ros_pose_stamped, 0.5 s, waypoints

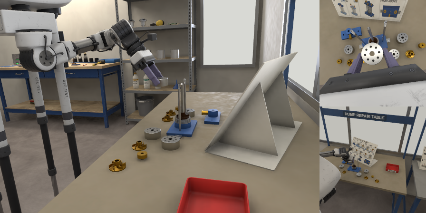R 673 212 185, 54 20 -81, 35 -94 0, 57. Base. Camera 1200 -474 322, -59 76 -26, 80 60 -5
pose: {position: {x: 0.6731, y: 0.2122, z: 0.1848}, orientation: {x: -0.937, y: -0.171, z: -0.300, w: 0.054}}
gripper: {position: 0.0574}
base: {forward: 0.0000, left: 0.0000, turn_left: 0.000}

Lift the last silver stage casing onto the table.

pose: {position: {x: 0.6661, y: 0.2099, z: 0.0594}, orientation: {x: -0.937, y: -0.171, z: -0.299, w: 0.053}}
gripper: {position: 0.0480}
base: {forward: -0.0001, left: 0.0000, turn_left: 0.000}
